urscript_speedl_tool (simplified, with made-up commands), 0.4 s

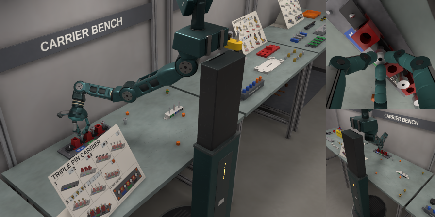R -455 1090 1560, -1 100 0, 28 0 96, 14, tips 0 -15 152, 14 8 152, -13 8 152. Base. Camera 1174, -1 52 85, 100 1 0

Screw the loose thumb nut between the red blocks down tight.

speedl(in_tool([-0.001, 0.002, 0.002, -0.01, -0.01, 1.76]), a=5)
rq_move(231)
set_thumb([0.000, 0.000, 0.000])
set_index([0.000, 0.000, 0.000])
set_middle([0.000, 0.000, 0.000])
set_base([0.000, 0.000, 0.000])
